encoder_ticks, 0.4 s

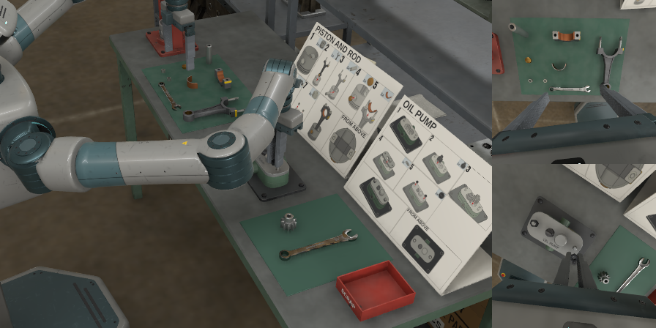R joints 107 48 -100 90 -80 92 -154, 651 -340 901, 1 0 -100, 26 -97 0, 16. L joints 104 33 -88 86 101 -100 54, 660 196 953, 0 0 -100, 0 -100 0, 128. Torso joints 543. Base. Camera -193 -1442 1958, 44 65 -61, 84 -55 2
3260,2594,912,3071,1143,3097,297,16,3231,2424,1043,3028,3198,911,2666,128,543,0,0,2048

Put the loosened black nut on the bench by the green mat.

3264,2728,892,3271,1122,3074,363,0,3231,2423,1043,3027,3198,911,2665,128,543,0,0,2048
